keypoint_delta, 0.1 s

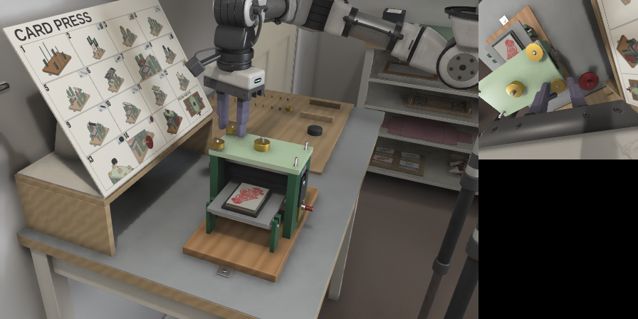R -1 366 797, 0 100 1, -76 0 65, 35. Base. Camera 550, 2 48 88, 100 -4 0

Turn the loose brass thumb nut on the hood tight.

R500500500512499525488500476 B500500500
